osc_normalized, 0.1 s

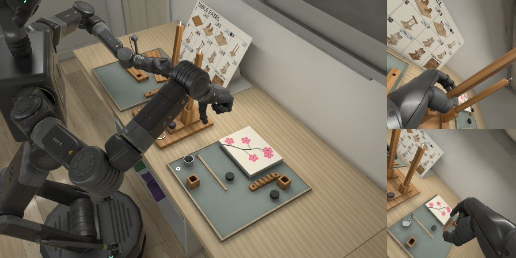R 504 -340 1192, 0 1 -100, 87 50 1, 26, tips 15 18 124, 15 75 126, 6 44 74, -10 40 66, -21 39 60. L 489 101 1043, 32 -95 1, -93 -31 20, 14, tips 14 -33 123, 23 -62 125, 4 -62 125, -10 -43 56, -22 -42 51. Base. Camera 237 -1059 1887, 20 68 -70, 96 -28 0

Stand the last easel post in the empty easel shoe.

[0.000, 0.000, 0.000, 0.000, 0.000, 0.000, 0.46, 0.000, 0.000, 0.000, 0.000, 0.000, 0.000, 0.000, 0.000, 0.000, 0.000, 0.000, 0.000, 0.000, 0.000, 0.000, -0.012, -0.005, -0.057, 0.000, 0.000, 0.000, 1.00, 0.000, 0.000, 0.000, 0.000, 0.000, 0.000, 0.000, 0.000, 0.000, 0.000, 0.000, 0.000, 0.000, 0.000, 0.000, 0.000, 0.000, 0.000]
